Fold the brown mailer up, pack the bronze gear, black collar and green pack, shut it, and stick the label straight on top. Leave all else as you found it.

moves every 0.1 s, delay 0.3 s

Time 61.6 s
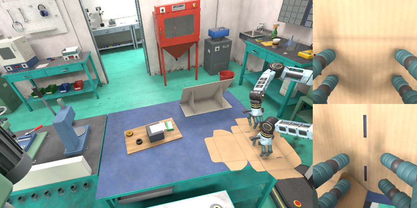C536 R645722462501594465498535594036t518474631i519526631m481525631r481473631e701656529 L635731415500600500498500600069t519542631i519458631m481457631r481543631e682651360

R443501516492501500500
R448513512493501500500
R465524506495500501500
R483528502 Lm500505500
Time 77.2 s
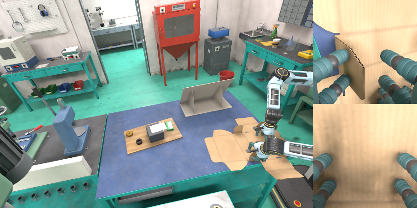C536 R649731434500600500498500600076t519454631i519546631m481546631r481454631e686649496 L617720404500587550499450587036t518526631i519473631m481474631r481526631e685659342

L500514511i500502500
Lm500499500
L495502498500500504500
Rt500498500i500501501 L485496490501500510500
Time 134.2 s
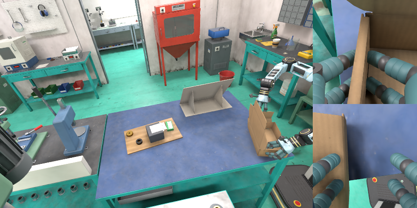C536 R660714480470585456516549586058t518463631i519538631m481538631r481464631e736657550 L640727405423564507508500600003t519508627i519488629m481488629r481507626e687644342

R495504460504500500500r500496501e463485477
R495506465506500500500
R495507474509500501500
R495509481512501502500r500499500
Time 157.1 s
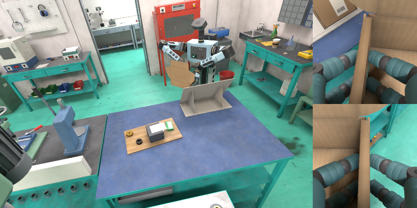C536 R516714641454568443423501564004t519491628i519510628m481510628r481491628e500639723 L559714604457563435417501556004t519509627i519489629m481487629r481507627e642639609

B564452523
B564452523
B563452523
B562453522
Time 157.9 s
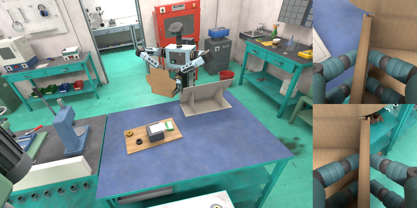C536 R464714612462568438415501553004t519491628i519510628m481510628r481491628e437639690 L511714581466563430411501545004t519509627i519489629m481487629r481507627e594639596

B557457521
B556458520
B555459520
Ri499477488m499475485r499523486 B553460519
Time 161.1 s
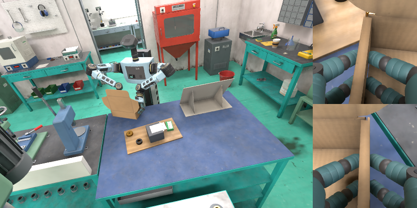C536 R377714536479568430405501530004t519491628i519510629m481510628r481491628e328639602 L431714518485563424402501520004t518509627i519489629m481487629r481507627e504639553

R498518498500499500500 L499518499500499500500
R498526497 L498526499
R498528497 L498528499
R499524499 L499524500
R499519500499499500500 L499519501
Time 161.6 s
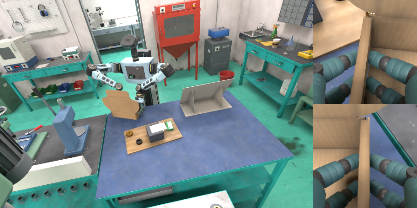C536 R377716536479568430405501530004t519491628i519510629m481510628r481491628e328640601 L431716518485563424402501520004t518509627i519489629m481487629r481507627e503641552

R500513501 L500513502
R500509501 L500509501
R500506501 L500506501
hold
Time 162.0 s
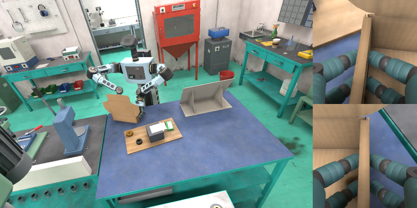C536 R376725535479569430404500529004t519490628i519510629m481510628r481491628e329645599 L431725517485563424402501520004t518509627i519489629m481487629r481507627e500646550

hold
hold
hold
hold
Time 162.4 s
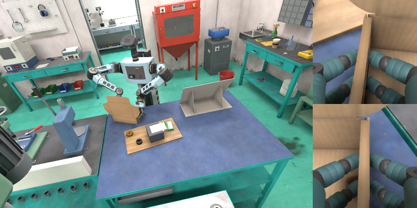C536 R376727535480569431404501529004t519490628i519510629m481510628r481491628e329647598 L430727517486563424402501519004t518509627i519489629m481487629r481506626e499647549

R500499501500500500500 L500499501500500500500
hold
hold
hold
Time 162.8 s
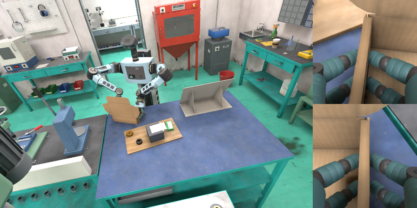C536 R376728535480570432404501529004t519490628i519510629m481510628r481491628e329647599 L430727517486564424402501519004t518509627i519489629m481487629r481506626e499647549

R500499501500500500500 L500499501500500500500
R500500501
hold
hold
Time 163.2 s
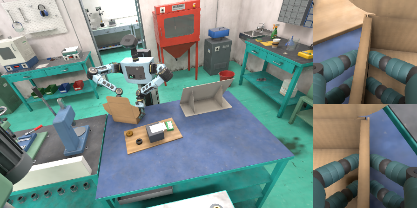C536 R376728535480571432404501529004t519490628i519510629m481510628r481490628e329647599 L430727517486564424402502519004t518509627i519489629m481487629r481506626e499647549

Rt500508496i499484492m499482490r499517490 Lt501493497i500516493m500519491r500484491
Rt500502499i500495498m500495498r500505498 Lt500498499i500505498m500506498r500495498
Rt500499500i500501500m500501500r500499500 Lt500501500i500499500m500499500r500501500
Rt500497500i500503500m500503500r500497500 Lt500503500i500497500m500497500r500503500
Rt500495500i500505500m500505500r500495500 Lt500506501i500494500m500495500r500506501
Rt500490501i500509501m500510501r500490501 Lt500510502i500491500m500492500r500511502
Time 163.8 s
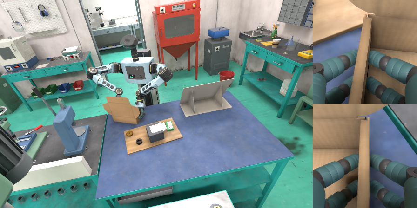C536 R376728535480571433404501529005t519490628i519511629m481511629r481489628e329647599 L430727517486564424402502519005t518510627i519488630m481486629r481507627e499647549

Rt500491502i500509502m500509502r500489502 Lt500509503i500492501m500492501r500513503
Rm500507502r500493502 Lt500507502m500495501r500510503
R500499501t499497501i500504501 Li500497501m500497501
R500496501499500500500t499498501m500502501r500499501 L501497501t500502501
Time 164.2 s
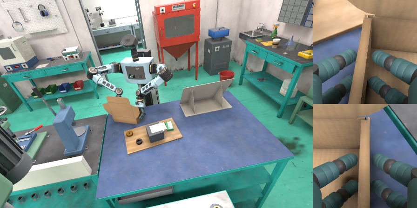C536 R376728535481571433404501529019t519482629i519517629m481517629r481483629e329646599 L430727517486564424402502519020t518517629i519482630m481480630r481515628e499647549

R501489501498500501500 L501490502499500501500t500509501i500491501m500492501r500509501
R501471504 L502471505t500520501i500480501m500481501r500520501
R500452508m500501500 L504452508500500500500i500481500
R497439511502500501500e489465524 L510439510502500497500
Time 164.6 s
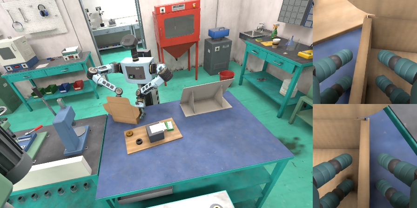C536 R376727535481571433404501529029t518477631i519522631m481522631r481477631e329646599 L430727517486564424402502519029t518523631i519478631m481476631r481522631e499647549

R492435513505500502500e488462529 L518437511505500494500e530464526
R486435514509500503500e488464533 L528441512509500490500
R479438515513500504500e486469536 L538447512513500488500
R471445519517499504500 L547456514516502488500e553499536
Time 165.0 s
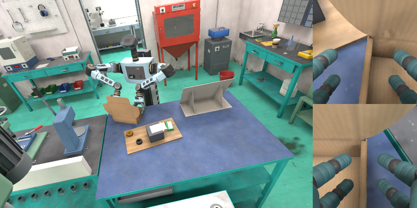C536 R376712537480571432404500529030t518477631i519522631m481523631r481477631e326639604 L433712519487565425402502519066t518542632i519459631m481459632r481540632e505640553

R463455524519498503500 L555466516518505490500e559519539
R455474529519495500500 L561479517518507493500
R450494533518494497500 L563489518518509496500
R447511534517493495500 L565496519518510497500
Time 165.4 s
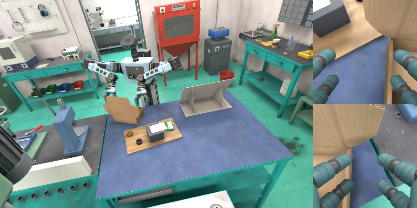C536 R368692543478579443404493527030t518477631i519522631m481523631r481477631e322629616 L446695523495576435403512522068t518542631i519458631m481458632r481542632e519632563

R446521534516493494500 L565499519519510498500
R446526534515493495500 L565500519519510498500
R446528534514493495500 L565500519518510498500
R447528534514494495500 L566501519518510498500
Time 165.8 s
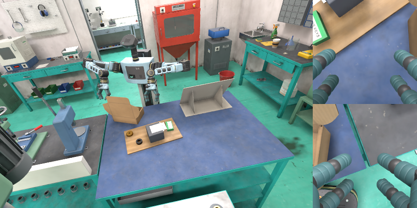C536 R353690554485590459402492519030t518477631i519522631m481523631r481477631e312633632 L467691529493587452407511535068t518542631i519458631m481458632r481542632e541647578

R449527532514494495500 L564500518518510498500
R456524528513495496500 L555500516516508498500
R466519522510496497500 L542500512512506498500
R480511513 L525501508508504498500
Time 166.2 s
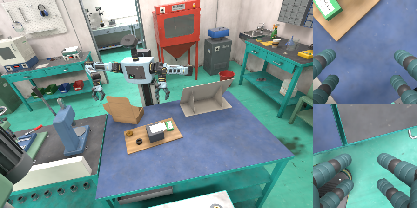C536 R336699566494596472401497510030t518477631i519522631m481523631r481477631e305646648 L489691534489595471412505547068t518542631i519458631m481458632r481542632e549665593

R490505507503499500500 L513501504504502498500
hold
hold
hold
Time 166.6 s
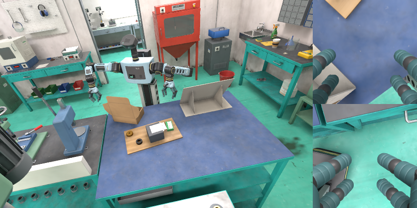C536 R325705573499598482400500505030t518477631i519522631m481523631r481477631e304653656 L502691538489598485416499554068t518542631i519458631m481458632r481542632e550672599

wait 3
R500499502 L501499502
hold
hold
L500499501
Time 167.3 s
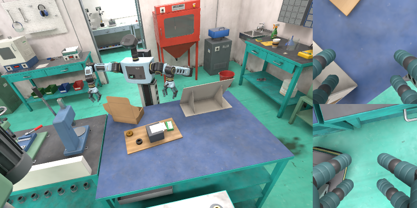C536 R325705573499598483400500505030t518477631i519522631m481523631r481477631e304653656 L503692538490598485416500554068t518542631i519458631m481458632r481542632e550671599

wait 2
B501500498
B505498489
B512494472
R498501500 B519489454
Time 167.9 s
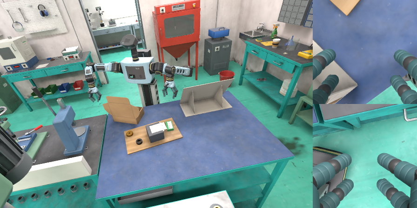C536 R325705573499598483400500505030t518477631i519522631m481523631r481477631e304654656 L503691538490598485416500554068t518542631i519458631m481458632r481542632e550671600

B524486441
B527485434
B527485434
B524487441
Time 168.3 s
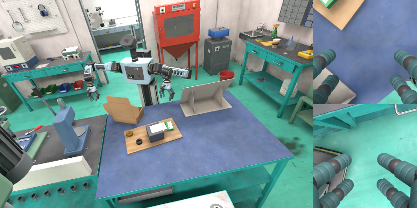C536 R317705578497598483401499512030t518477631i519522631m481523631r481477631e301653662 L492691530489598486420500560068t518542631i519458631m481458632r481542632e543671588

B519490454
B512494471
hold
hold
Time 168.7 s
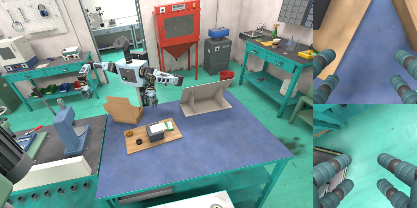C536 R295706592495598483405500530030t518477631i519522631m481523631r481477631e296654678 L459691513487599489432500574068t518542631i519458631m481458632r481542632e521671561

hold
hold
hold
hold
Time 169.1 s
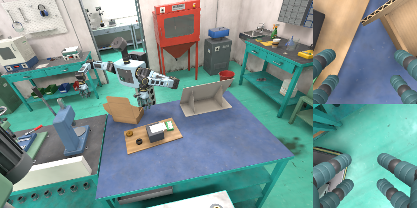C536 R291705597494598483406500535030t518477631i519522631m481523631r481477631e296654683 L449691510487598489436500577068t518542631i519458631m481458632r481542632e514672554

hold
hold
L520506495500488500500e505505511
L539514489500475500500e510507524
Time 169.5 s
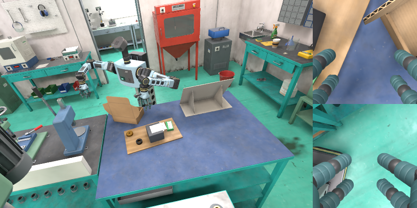C536 R291705597494598484406500535030t518477631i519522631m481523631r481477631e296654683 L450691509487598489436500577068t518542631i519458631m481458632r481542632e514671554

L556520484500465500500e514506534
L561520483500462500500e514500535
L563520483500462499500
L562520483500462499500
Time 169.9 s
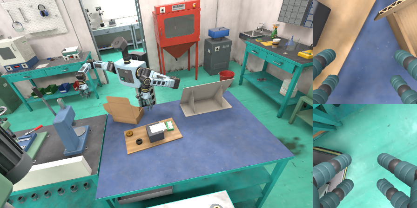C536 R291705597494598484406500535030t518477631i519522631m481523631r481477631e296654683 L454693508487598488428500570068t518542631i519458631m481458632r481542632e515673557

L562520482499462499500
L560520482499462499500e503504515
L552517485499467498500e501504508
L541514489500474498500
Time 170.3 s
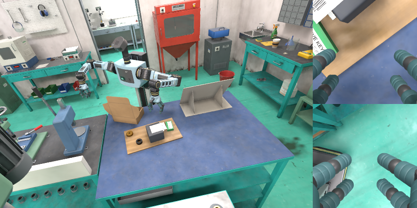C536 R291705597494598484406500535030t518477631i519522631m481523631r481477631e296654683 L475700501493599484406499533068t518542631i519458631m481458632r481542632e519673568

L524508494
L512503498499492499500
hold
L501499501
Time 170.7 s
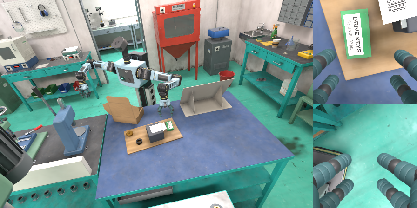C536 R291705597494598484406500535030t518477631i519522631m481523631r481477631e296654683 L492706495500599483400499495068t518542631i519458631m481458632r481542632e520675571

hold
hold
L498512499500501500500
L497523497
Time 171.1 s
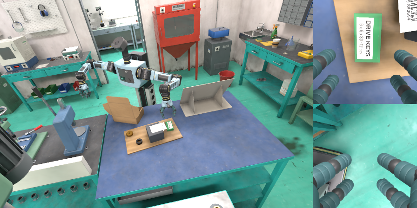C536 R291705597494598484406500535030t518477631i519522631m481523631r481477631e295654683 L495707494502598483401500488068t518542631i519458631m481458632r481542632e520675572

L497534495
L499537494500500500500e499503499
L500539494
L501538494
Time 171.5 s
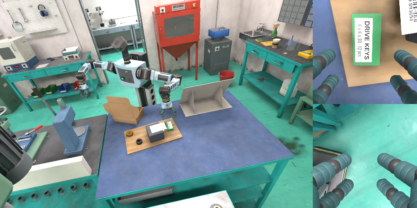C536 R291705597494598484406500535030t518477631i519522631m481523631r481477631e295654683 L495712493502598483401500488068t518542631i519458631m481458632r481542632e520674572

L501531496
L501521498
L501510499
L500504500
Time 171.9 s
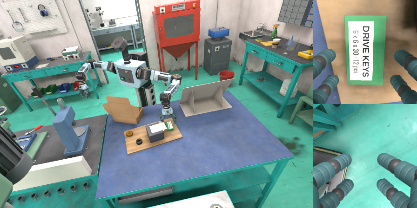C536 R291705597494598484406500535030t518477631i519522631m481523631r481477631e295654683 L494725490502599483401500488068t518542631i519458631m481458632r481542632e520675571

hold
Lt500496500i500505500m500504500r500495500
hold
Lt500496500i500505500
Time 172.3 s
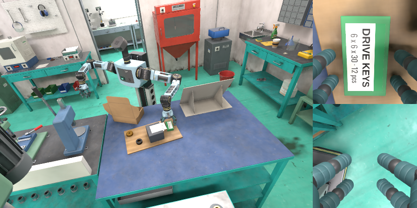C536 R291705597494598484406500535030t518477631i519522631m481523631r481477631e296654683 L494728490502599483401500488068t518542631i519458631m481457631r481541631e520674571

Lt500496500i500505500r500495500
Lt500495500i500505500
Lt500495500i500505500
Lt500495500i500505500m500500499r500499500
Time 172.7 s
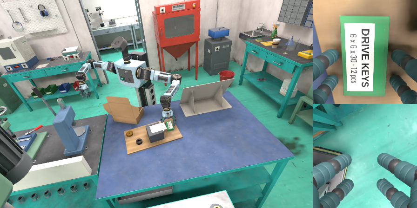C536 R291705597494598484406500535030t518477631i519522631m481523631r481477631e295654683 L494728490502599483401500488060t518538631i519462631m481457631r481541631e520674571

Lt500495500i500505500m500500499r500499500
Lt500495500i500500501m500499500r500499500
Lt500497499i500505499m500506500r500494500
Lt500491498i500516497m500516500r500484499
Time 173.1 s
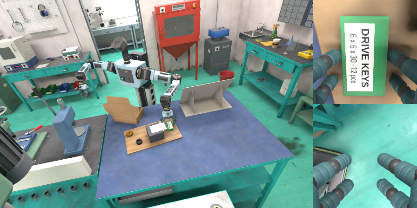C536 R291705597494598484406500535030t518477631i519522631m481523631r481477631e295654683 L494729490502599483401500488049t518532632i519467631m481457631r481541631e520674571

Lt500485496i500526493m500527497r500474496
Lt500483495i500527492m500527496r500472495
Lt500480495i500530491m500522496r500480496
Lm500518497r500484497
Lt501482496i500529492
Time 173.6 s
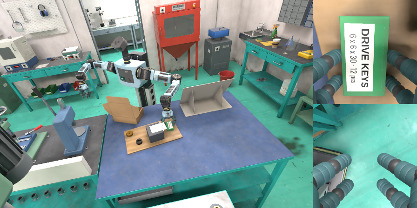C536 R291705597494598484406500535030t518477631i519522631m481523631r481477631e295654683 L494729490502599483401500488046t518530631i519468631m481466631r481530630e520674571

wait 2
L503482511e501505510
L504462520e502507517
L502443524e502505516
L494438523e501500506
L478445521500503500500e501492498
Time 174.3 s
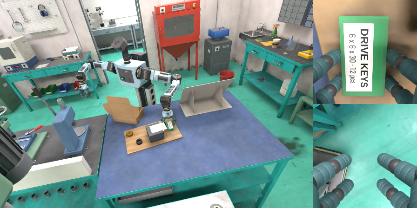C536 R291705597494598484406500535030t518477631i519522631m481523631r481477631e295654683 L495728490502599483401500488046t519530631i519468631m481467631r481530630e520675571

L461456521501505500500e502485493
L448467522501507500500e502479490
L441474524501508500500
L439477524501508500500
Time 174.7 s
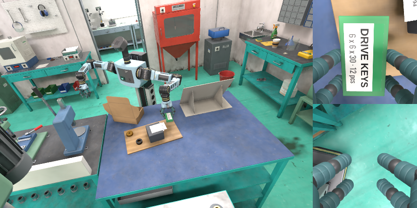C536 R291705597494598484406500535030t518477631i519522631m481523631r481477631e295654683 L493709498502598482401500489046t519530631i519468631m481467631r481530631e521676575

L438478525501508500500
L438478524501508501500
L438479524501508501500
L439479524500508501500
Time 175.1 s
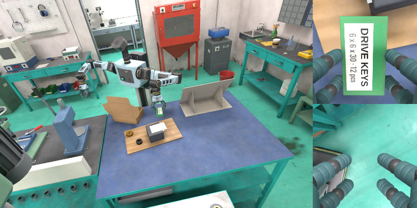C536 R291705597494598484406500535030t518477631i519522631m481523631r481477631e295653682 L475700505501598482400501497046t519530631i519468631m481467631r481530631e521669571

L439479524500508501500
L439479525500508501500
L438480525501508501500
L437487525501509501500
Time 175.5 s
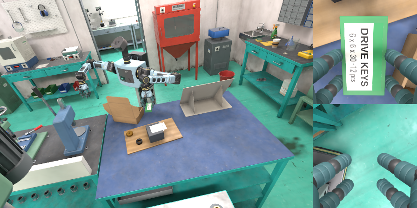C536 R291705597494598484406500535030t518477631i519522631m481523631r481477631e295653683 L455693514500598482400501506046t519530631i519468631m481467631r481530631e517664559

L437497524501509501500
L441513523500509501500e459480462
L446528522500509501500
L453540520500509501500
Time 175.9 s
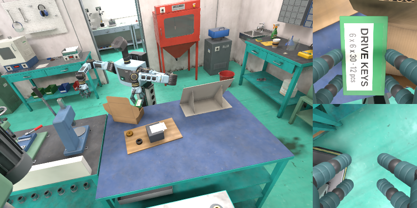C536 R291705597494598484406500535030t518477631i519522631m481523631r481477631e296653683 L435687522498598483401501515046t519530631i519468631m481467631r481530631e507657544

L459547518500508501500
L467543515500507501500i501529491m501517496r501483496
L475535511500505501500
L485520508
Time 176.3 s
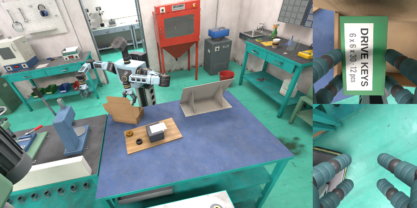C536 R291705597494598484406500535030t518477631i519522631m481523631r481477631e296654683 L416694529497598483403501525046t519530631i519468631m481467631r481530631e493652532

L493509504500502501500
L498502502
hold
L501500501500500501500
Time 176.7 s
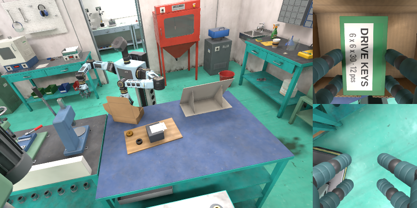C536 R291705597494598484406500535030t518477631i519522631m481523631r481477631e296654683 L406707534496599484405501531046t519530631i519468631m481468631r481530631e484653526

hold
Lt499482496i501529491m501517496r501483496
L500506501i501529491m501517496r501483496
L500519501i501529491m501517496r501483496
